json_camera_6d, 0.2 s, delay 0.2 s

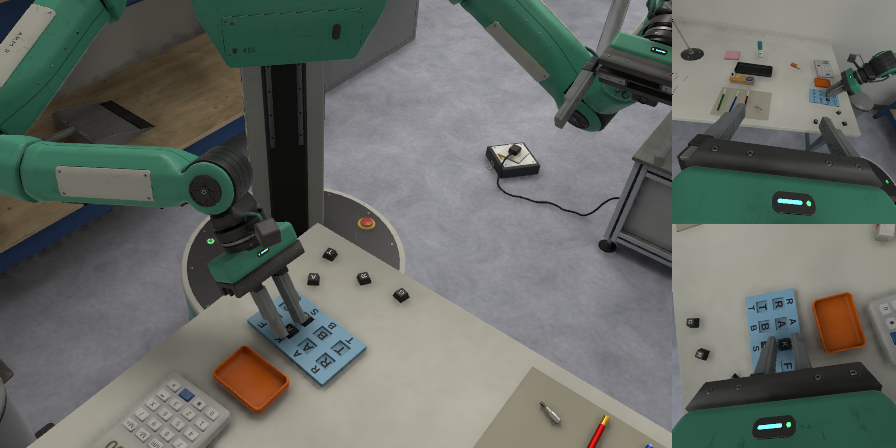R -64 128 834, 39 87 29, -69 48 -53, 22. L 320 -104 734, -58 81 -14, -74 -44 51, 110. Camera 692, 2 -73 -68
{"right": {"position": [-0.064, 0.128, 0.834], "rotation": [0.606, -0.007, -0.796, -0.694, 0.485, -0.532], "gripper": 0.022}, "left": {"position": [0.320, -0.104, 0.734], "rotation": [-0.352, -0.397, -0.847, -0.738, -0.439, 0.512], "gripper": 0.110}}

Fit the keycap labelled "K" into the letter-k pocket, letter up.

{"right": {"position": [-0.070, 0.084, 0.803], "rotation": [0.605, -0.008, -0.796, -0.694, 0.485, -0.532], "gripper": 0.019}, "left": {"position": [0.320, -0.104, 0.734], "rotation": [-0.353, -0.398, -0.847, -0.738, -0.438, 0.513], "gripper": 0.110}}
